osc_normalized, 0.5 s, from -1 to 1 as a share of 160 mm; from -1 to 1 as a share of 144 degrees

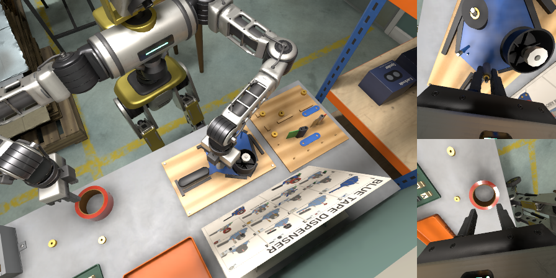R 264 -406 1005, 0 0 -100, -96 29 0, 44. L 420 -16 908, -1 -2 -100, 97 22 -2, 18. Base. Camera 653 -209 1659, -38 26 -89, 61 79 -3

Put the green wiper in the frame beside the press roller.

[0.000, 0.000, 0.000, 0.000, 0.000, 0.000, 0.20, -0.001, -0.001, 0.045, 0.000, 0.000, 0.000, 0.46, 0.000, 0.000, 0.000]
